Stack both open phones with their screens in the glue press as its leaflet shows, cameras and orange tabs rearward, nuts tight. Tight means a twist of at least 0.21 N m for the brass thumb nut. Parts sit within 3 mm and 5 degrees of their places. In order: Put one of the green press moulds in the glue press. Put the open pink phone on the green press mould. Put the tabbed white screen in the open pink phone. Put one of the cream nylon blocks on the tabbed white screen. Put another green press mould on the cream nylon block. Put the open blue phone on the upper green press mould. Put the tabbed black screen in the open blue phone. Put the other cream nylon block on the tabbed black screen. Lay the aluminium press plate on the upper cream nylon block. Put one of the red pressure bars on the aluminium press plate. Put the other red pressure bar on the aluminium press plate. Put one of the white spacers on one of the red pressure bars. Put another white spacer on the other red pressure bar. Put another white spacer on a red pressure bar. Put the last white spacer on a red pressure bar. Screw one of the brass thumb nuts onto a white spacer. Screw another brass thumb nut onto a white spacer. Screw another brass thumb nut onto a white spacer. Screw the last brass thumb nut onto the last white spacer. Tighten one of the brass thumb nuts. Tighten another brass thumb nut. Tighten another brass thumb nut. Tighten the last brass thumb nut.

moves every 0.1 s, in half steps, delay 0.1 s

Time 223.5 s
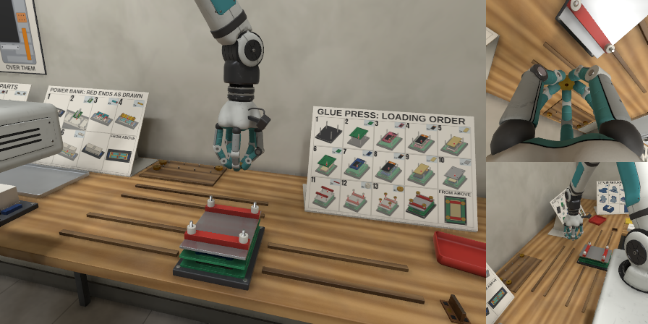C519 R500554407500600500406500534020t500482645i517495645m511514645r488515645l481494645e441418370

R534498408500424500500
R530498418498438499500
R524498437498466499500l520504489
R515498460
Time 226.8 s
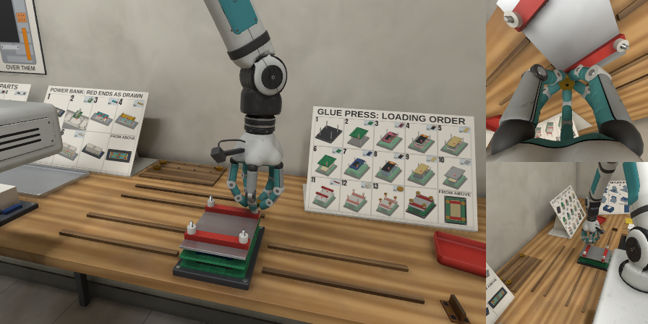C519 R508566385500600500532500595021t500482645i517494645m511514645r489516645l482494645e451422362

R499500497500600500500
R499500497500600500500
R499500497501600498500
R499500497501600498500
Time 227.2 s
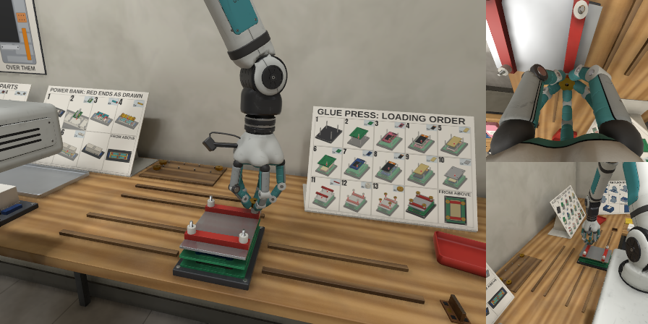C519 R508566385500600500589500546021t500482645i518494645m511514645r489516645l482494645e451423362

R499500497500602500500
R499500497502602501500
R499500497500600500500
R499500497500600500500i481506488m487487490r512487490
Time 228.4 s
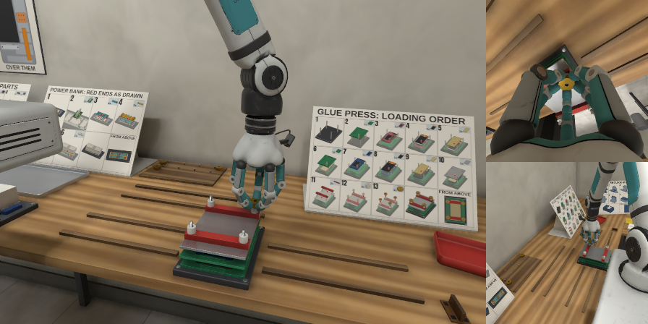C519 R509566385500600500473500404021t500482645i517495645m511514645r489515645l482494645e451423362

R498500499500590500500t500499500i501500500m501500500r500501500l499500500
R498500499500554500500m500501500
Rt500499499i500500499m500501499r500500499l500499499
Rt500499500i501500500r499500500l500499500
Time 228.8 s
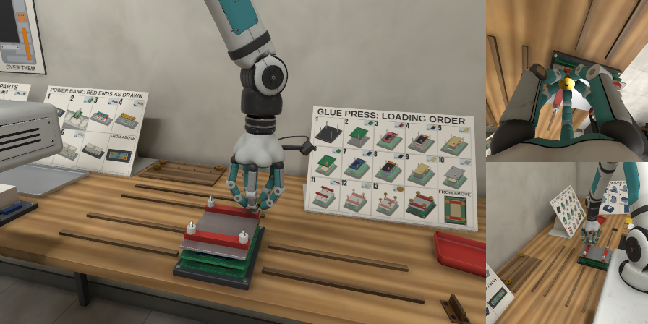C519 R509566385500600500422500437024t500480646i519494646m513515646r488517645l479494646e451423362

R498500499500500500500t500498500i502499500m501502500r498502500l498498500
Rt500498500i502499500m501502500
Rr499501500
R498498499500490500500t500498500i502499500m501502500l499500500
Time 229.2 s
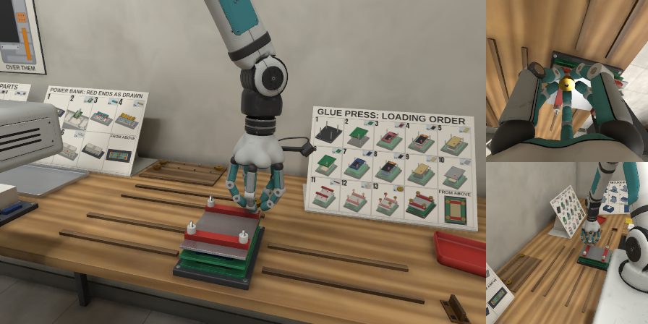C519 R509567385500600500422500438028t500478645i521493645m513517646r487519645l478493646e452423362

R498498499500452500500t500498501i502499501m501502501r499501501l499500501
R498498499500416500500t500498501m501502501
R498496499500402500500t500498501i502500501l499500501
R498496499500400500500
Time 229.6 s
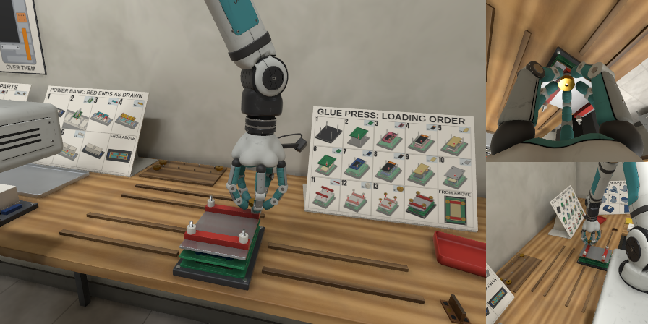C519 R509567385500600500456500410032t500476646i523492646m514519646r486519646l477492646e452423362

R498498499500400500500
R498498499501400498500
R498498499501400498500
R498498499500400500500
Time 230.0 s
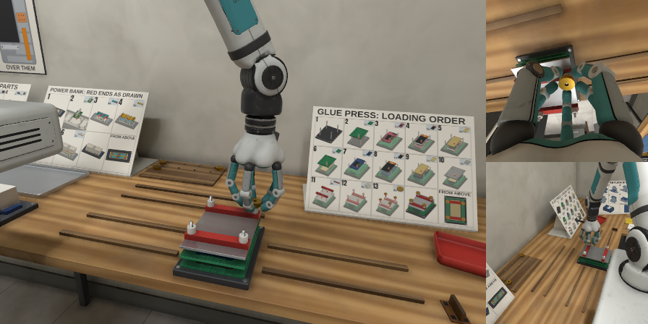C519 R509566385500600500531500405033t500475646i524493646m514520646r486520646l476493647e451423362

R498498499500400500500
R498498499500400500500
R498498499500400500500
R498498499500400500500
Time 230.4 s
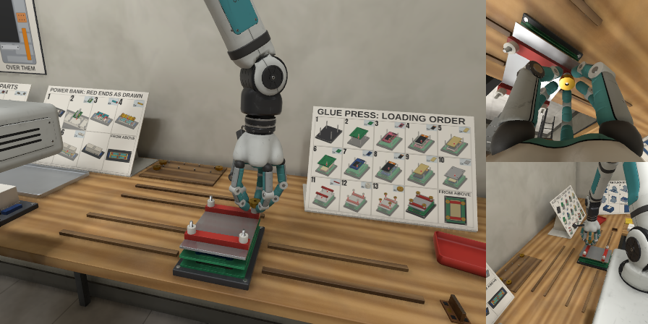C519 R509566385500600500589500454033t500475646i524493646m514520646r486520646l476493647e451422362

R498498499500400500500
R498498499500400500500r499501501
R498498499500400500500
R498498499500400500500
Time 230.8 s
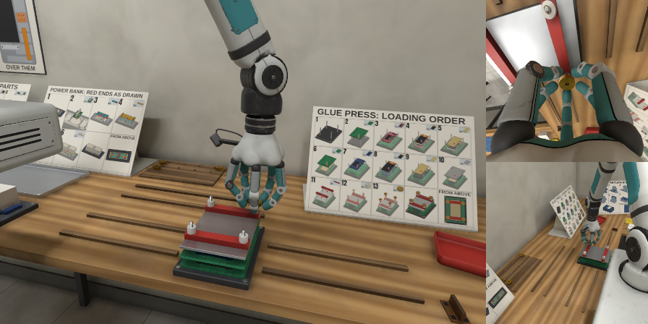C519 R509566385500600500596500529033t500475646i524493646m514520646r485520646l476493647e451422362

R498498499500400500500
R498498499500400500500
R498498499500400500500
R498498499500400500500
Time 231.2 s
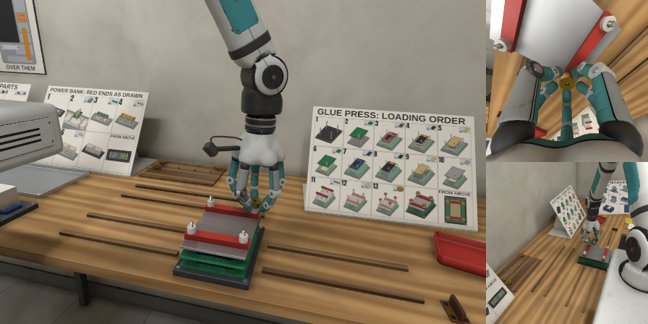C519 R509566385500600500548500588034t500475646i524493646m514520646r485520647l476493647e451422362

R498498499500400500500
R498498499501400498500
R498498499501400498500
R498498499500400500500
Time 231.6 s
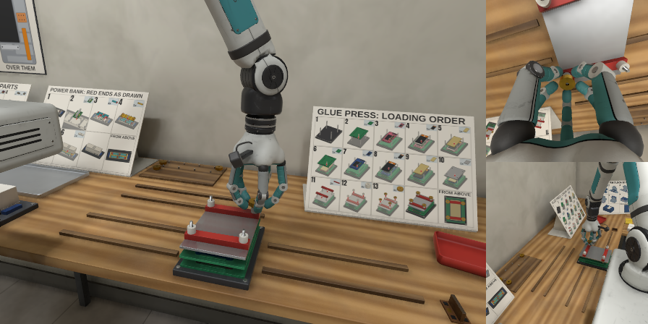C519 R509566385500600500473500596034t500475646i524493646m514520646r485520647l476493647e451422362

R498498499500400500500
R498500499500400500500
R498500499500400500500
R498498499501400498500t500503500i497501500m498498500r503497500l504501500
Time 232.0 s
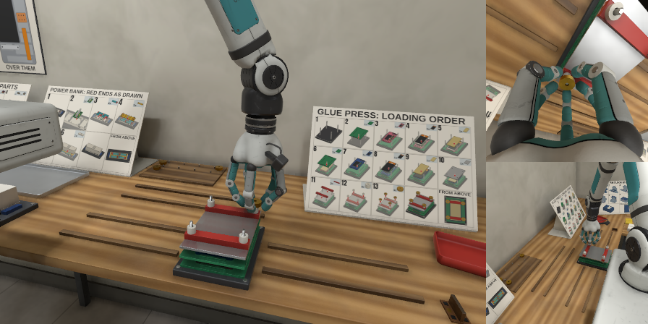C519 R509566385500600500414500550034t500475646i524493646m514520646r485520647l476493647e451423362

R498498499501400498500t500505500i495501500m497497500r504496500l505501500
R498498499500414500500m497496500r504495500l505502500
R498498499500452500500t500505500i495501500m497496500r503496500l505501500
Rt500502499i497501498m498497498r503496497l504501498
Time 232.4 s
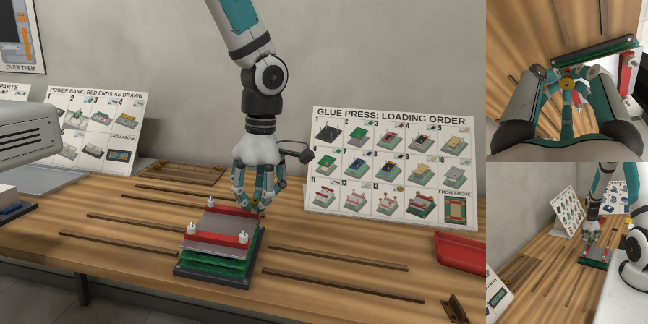C519 R509566385500600500401500485026t500480647i520494647m512517647r487517648l480494647e451423362

Rt500507496i489504494m494491494r508490493l511504493
R498498499500500500500t500511493i485505490m491487490r511485489l516506489
Ri486505492m492488492r511486491l515506491
R498496499500512500500l514505492
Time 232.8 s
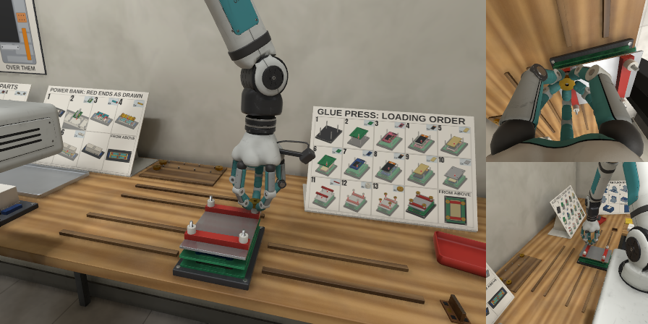C519 R509566385500600500401500483022t500481646i518494645m511515645r488515646l483494646e451423362

R498496499500552500500t500509495
R498496499500586500500r510487491
R499496497500598500500t500510495i486506492m490489492r510486490l515504491
R499496497500600500500t500512494i484507490m489487491r512484489l518504490
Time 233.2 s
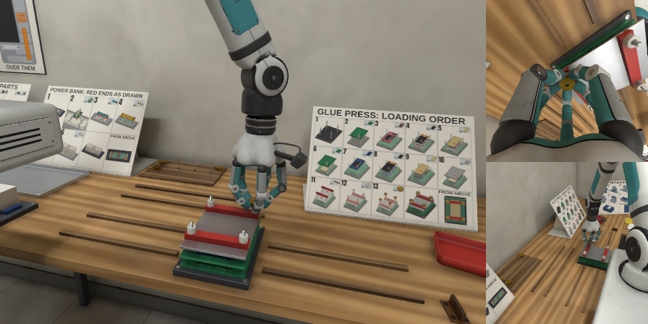C519 R509566385499600500404499528022t500481645i518493645m511515645r489516646l482495646e452423362

R498496499498600499500t500513492i482508488m487485488r513482486l520505488
R498496499498600499500t500514492i481509487m487484488r514481486l521505487
R498496499500600500500
R498496499500600500500
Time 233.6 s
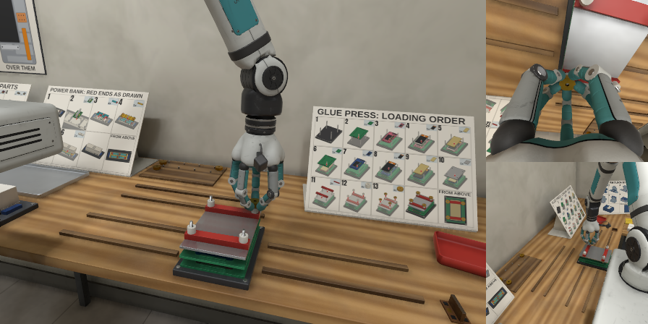C519 R509566385500600500451500587021t500482645i517493645m511515645r489515646l483495645e451423362

R498496499500602500500
R498496499500602500500
R498496499500600500500
R498496499500600500500m486484487r514482486l520504487
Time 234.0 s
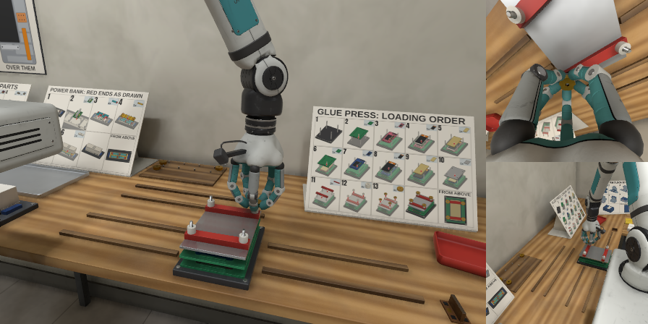C519 R509567385500600500526500596021t500482645i517493645m511515645r489515646l483495645e452423362

R498496499500600500500
R498496499500600500500
R498496499500600500500
R498496499500600500500
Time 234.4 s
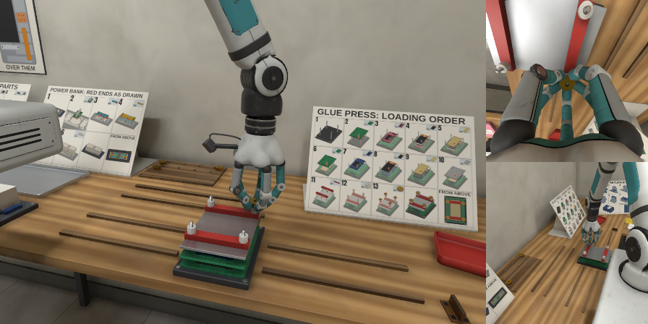C519 R509567385500600500586500551021t500482645i517493645m511515645r489515646l483495645e452423362

R498496499500600500500i481510488l520503488
R500496500500600500500
R500496500500600500500
R498496499500600500500
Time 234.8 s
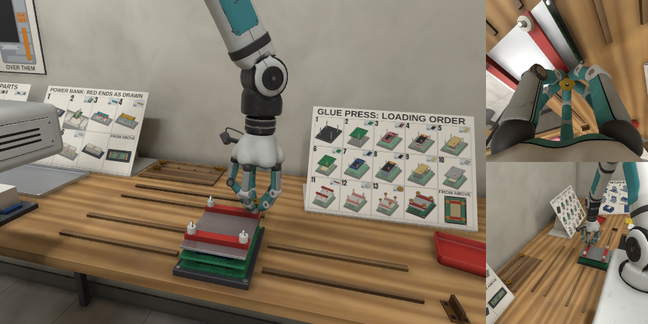C519 R509567385500600500597500477021t500482645i518494645m511515645r488515646l483494645e452423362

R499496497500600500500
R499496497500600500500
R499496497500600500500
R499496497500600500500
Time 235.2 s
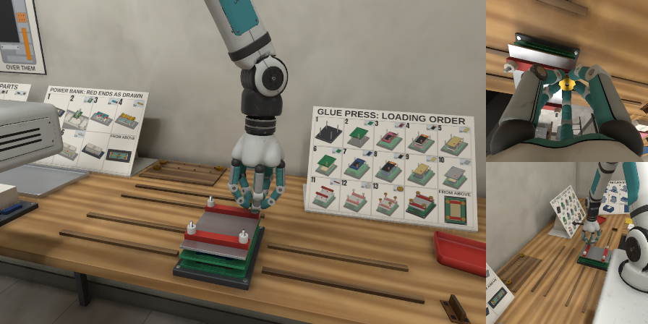C519 R509567385500600500553500415021t500482645i518494645m511515645r488515646l483494645e452423362

R498496499500602500500
R499496497498602499500
R499496497498600499500t500513492i482509488m487485488r514484487
R498496499500600500500t500507497i491505495m494493495r507492495l510502495
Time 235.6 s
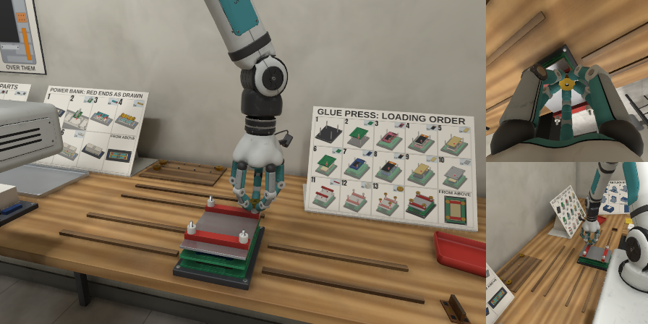C519 R509567385500600500478500402021t500482645i517494645m510515645r488515646l483494645e452423362

R499496497500600500500t500501500i500500501m501500500r501500500l501500500
R499496497500584500500t500499500i501500500r499500500l499500500
R498498499501544498500m501500500
Rt500499499i501500499m500501499r500500499l500499499
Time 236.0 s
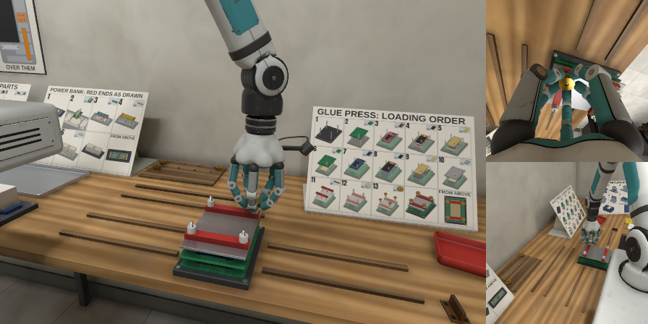C519 R509566385500600500423500436025t500480646i519493646m512516646r487517647l480494646e452423362

Rt500499499i502500499r500501499l500499499
R498498499500500500500t500497499i503500499m501502499r499502499l499498499
R498488499t500498500i502500500m501502500
R497468501t500497501i503499501m502502501r498502500l497499500
R488458509500486500500l498500500
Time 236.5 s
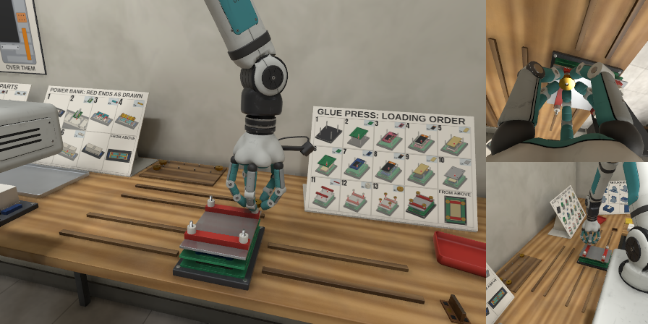C519 R509566385500600500422500438029t500478645i521493645m513518645r486518646l480493645e451422362

R471468529500454500500t500498501i502499501m502502501r498502501l497499501
R459484550500424500500t500498501i502500501m502502501r499502501l497499501
R452494557499406502500t500498501i502500501m501502501
R451498559500398500500m501502501
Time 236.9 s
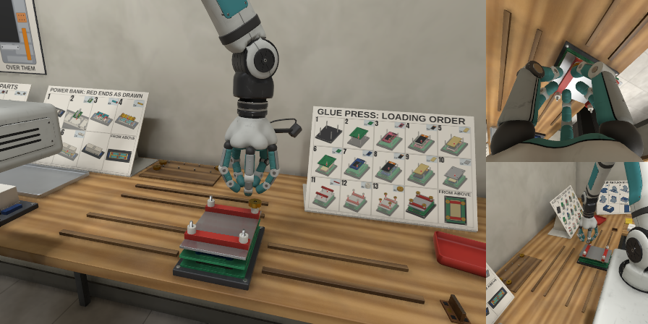C519 R503559392500600500446500416034t500475646i523492646m515520646r484520646l477492646e445418363

R451498559500396500500t500499500r500501500
R449498558500394500500t500499500
R450500556502394501500i501500500
R452502557502396501500
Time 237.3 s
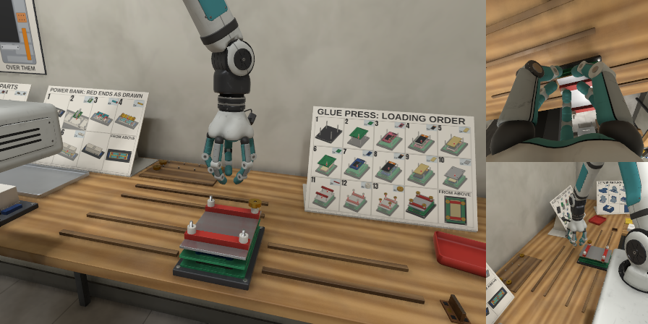C519 R492559405500600499524499403036t500474647i525492647m515521647r484521647l475492646e440417369

R452504557502396501500
R452504557502394501500
R452506557502394501500
R452508557500396500500l499500500
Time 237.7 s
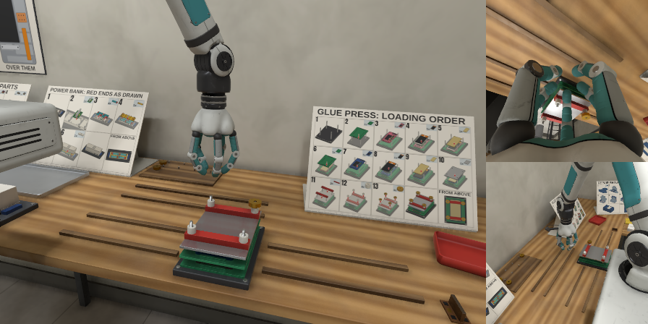C519 R482560418500600500587500451037t500473647i525492647m515521647r484521647l475492646e435417375

R452510557500396500500
R451510555502394501500
R453510556502394501500
R453512556502396501500
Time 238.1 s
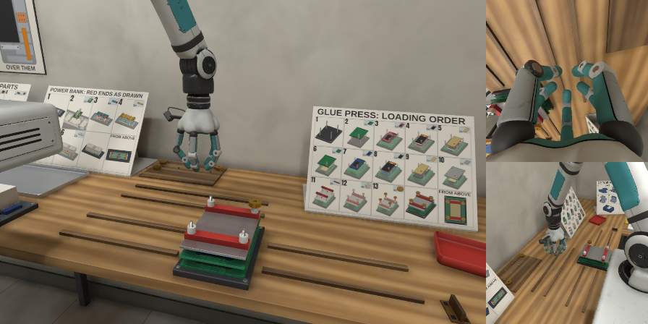C519 R471563431500600500596500530037t500473647i525492647m515521647r484521647l475492646e432419383

R452512557500396500500
R452512557500394500500
R451512555502394501500
R453512556502394501500
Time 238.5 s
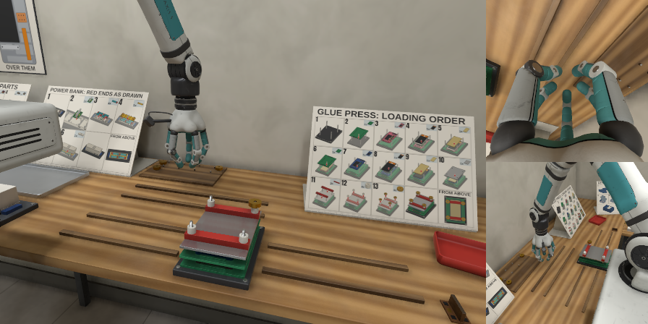C519 R460566445500600499544500590037t500473647i525492647m515521647r484521647l474492646e428423391

R454512557500394500500
R454514557500402500500
R454516554502416501500
R455518552502438501500
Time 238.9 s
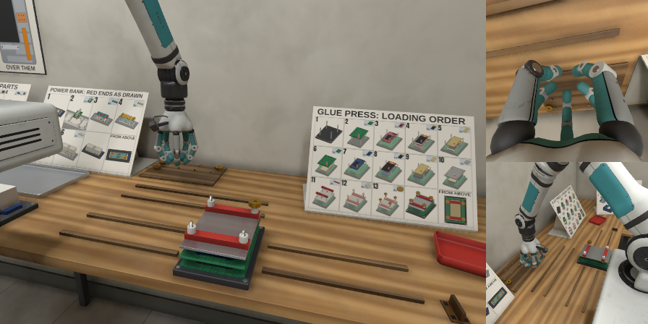C519 R450569458500600499467501594037t500473647i525492647m515521647r484521647l474492646e423428398

R457518553502470501500
R459518553
R463520550
R466518545
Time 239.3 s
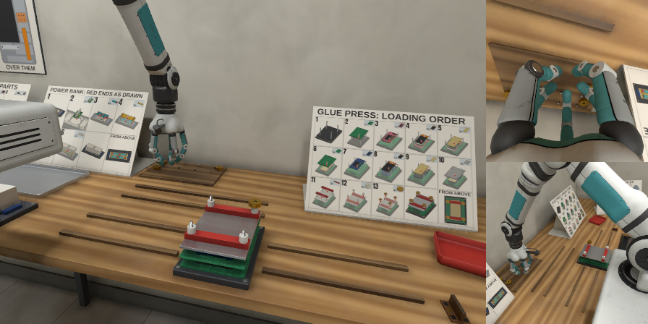C519 R440573470500600500441500581037t500473647i525492647m515521647r484521647l474492646e419434406

R470516538
R477510526
R488504512
R499500502500500500500
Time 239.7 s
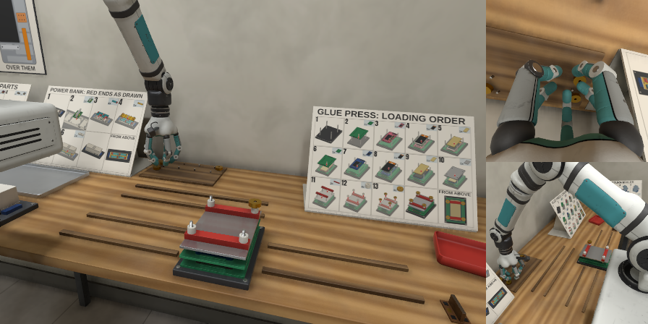C519 R433577479500600500442500581037t500473647i525492647m515521647r484521647l474492646e416440411

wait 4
R502498497
hold
hold
R495500501501500505500
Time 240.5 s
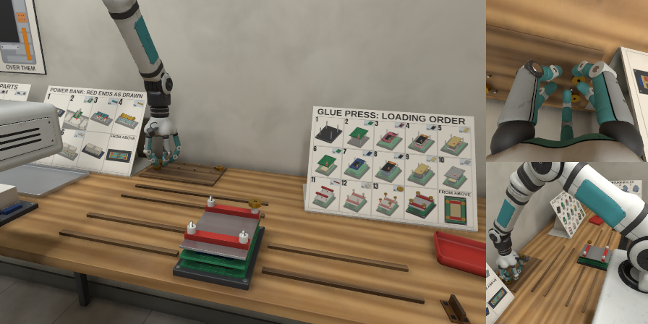C519 R433578479500600500442500581037t500473647i525492647m515521647r484521647l474492646e416440412

R487504506502500513500
R485506510501500514500
R484506511501500514500
R485506510501500514500
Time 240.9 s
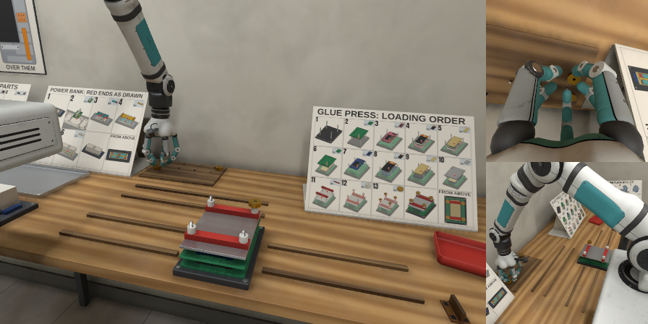C519 R430579481493600500442496581037t500473647i525492647m515521647r484521647l474492646e417442413

R488506504500500512500
R493506503
R498512499
R499514497
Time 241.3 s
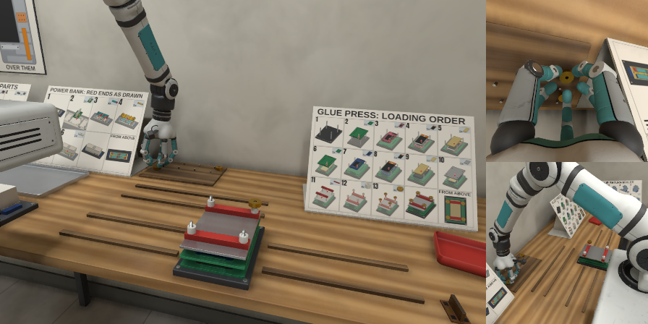C519 R427580483485599500442491581037t500473647i525492647m515521647r484521647l474492646e418445414

R501512498
R501506498502500501500
R501504498
R502500497501500498500
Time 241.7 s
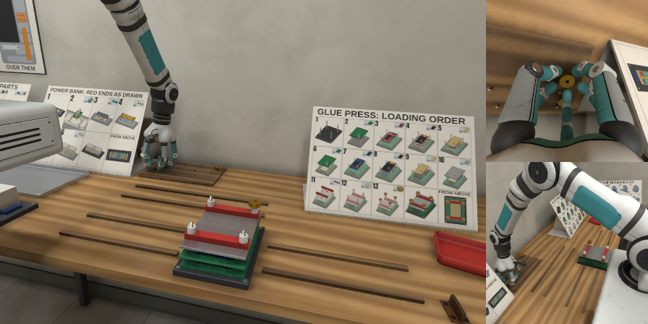C519 R427583482485599501442491581037t500473647i525492647m515521647r484521647l474492646e418446415

R504500493500500496500
R506500490500500493500
R508500486500500488500
R510500487499500486500
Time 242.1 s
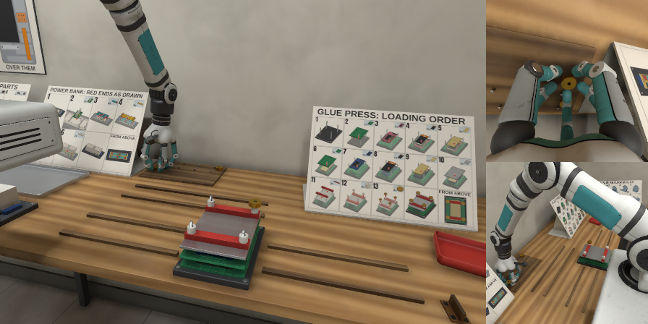C519 R428584481488599501442492581037t500473647i525492647m515521647r484521647l474492646e418446415

R510500487498500487500
R509500489500500488500
R506500490501500491500
hold
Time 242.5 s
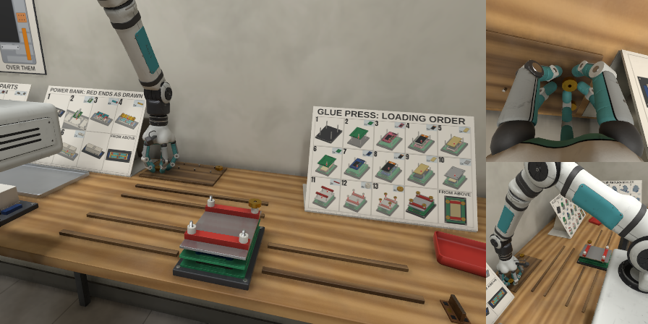C519 R430584479498600500442498581037t500473647i525492647m516522647r484522647l474492646e416444414

hold
hold
Rt500504500i496501500m498497500r502497500l503501500
Rt500505500i495501500m497496500r503496500l504501500
Rt500505500i495501500m497496500r503496500
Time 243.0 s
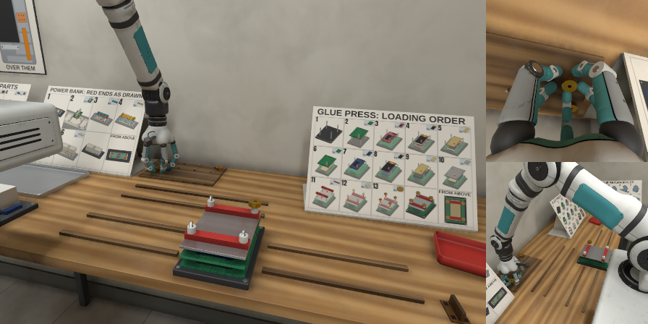C519 R431585479499600500442499581036t500474647i525492647m515521647r484521647l475492646e415444414

Rt500504500i496501500m497496500r503496500l504501500
Rt500503499i495502498m497496498r503496498l504501499
Rt500510494i486505491m491487491r509487491l514505492
R501496498t500500501i499500500m499499500r501499500l502501500
